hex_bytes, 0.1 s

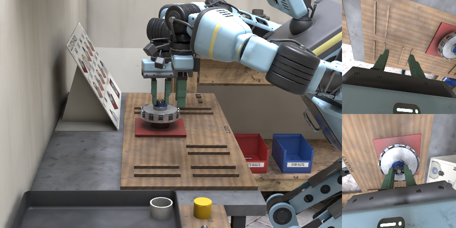R -18 488 1630, 0 100 0, -98 0 -18, 26. L 35 418 1404, -1 100 0, -6 0 100, 52. Base. Camera 1374, 1 31 95, 100 -3 0

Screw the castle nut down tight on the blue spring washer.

8008008007FF800893EB6800800800800800800863800800800
